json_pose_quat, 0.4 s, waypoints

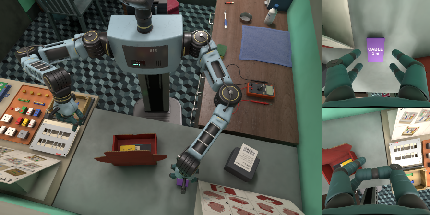R 423 -302 1081, 32 -12 -94, -34 -94 0, 0, tips 18 -30 131, 19 -21 84, -19 30 131, -19 -30 131. L 582 173 880, 0 0 -100, -15 -99 0, 67, tips 18 42 131, 19 -41 131, -19 -41 131, -19 41 131. Base. Camera 748 105 1834, -47 -4 -88, -3 100 -3
{"right": {"position": [0.423, -0.302, 1.081], "rotation": [0.031, 0.969, -0.172, 0.172], "gripper": 0.000, "thumb": [0.018, -0.030, 0.131], "index": [0.019, -0.021, 0.084], "middle": [-0.019, 0.030, 0.131], "ring": [-0.019, -0.030, 0.131]}, "left": {"position": [0.582, 0.173, 0.880], "rotation": [0.001, 0.997, -0.075, -0.002], "gripper": 0.067, "thumb": [0.018, 0.042, 0.131], "index": [0.019, -0.041, 0.131], "middle": [-0.019, -0.041, 0.131], "ring": [-0.019, 0.041, 0.131]}, "base": [0.000, 0.000, 0.000]}

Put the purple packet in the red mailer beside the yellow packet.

{"left": {"position": [0.580, 0.176, 0.815], "rotation": [0.001, 0.998, -0.070, -0.002], "gripper": 0.071, "thumb": [0.018, 0.044, 0.131], "index": [0.019, -0.044, 0.131], "middle": [-0.019, -0.044, 0.131], "ring": [-0.019, 0.043, 0.131]}}
